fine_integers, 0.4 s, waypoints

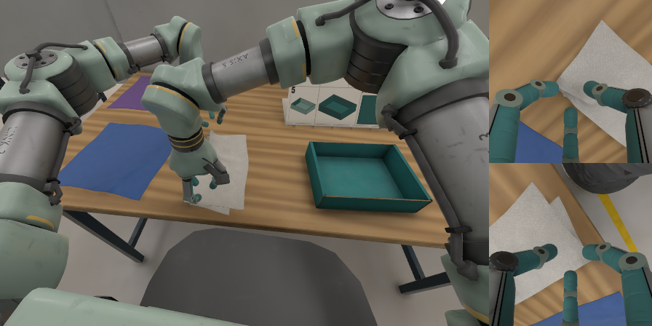R 349 156 880, 0 0 -100, -43 90 0, 34, tips 0 -26 146, 21 12 146, -21 12 146. L 615 200 880, 1 -16 -99, -22 -96 15, 34, tips 0 26 146, 22 -12 146, -21 -12 146. Base. Head 9 49. Camera 104 14 1273, 65 10 -75, 15 -99 0
34906,15570,87981,6994,-30619,-29,3425,0,-2632,14578,2139,1240,14551,-2109,1215,14570,61540,20025,88038,29627,-3340,482,3412,0,2626,14595,2150,-1213,14579,-2112,-1188,14594,0,0,0,1493,8492

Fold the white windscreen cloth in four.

36681,10052,86880,4175,-31110,-28,4044,0,-2814,14687,2414,1426,14676,-2462,1415,14685,61065,13862,86870,30519,-958,148,3991,0,2832,14705,2374,-1386,14700,-2459,-1374,14716,-2,9,2,1522,8499
